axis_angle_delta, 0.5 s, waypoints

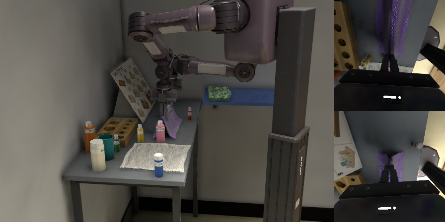R 522 -76 108, 3 2 -100, -88 -47 -4, 4. L 436 97 108, 3 1 -100, -89 -46 -3, 4. Base. Camera -556 1415 688, 56 -76 -32, -81 -59 -2

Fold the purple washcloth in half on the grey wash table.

right position: 3.3 1.0 3.1; rotation: 0.47 -0.88 -0.01 1.8; gripper: 0.0
left position: 3.1 0.9 3.2; rotation: 0.49 -0.87 -0.02 2.5; gripper: 0.0
base: 0.0 0.0 0.0
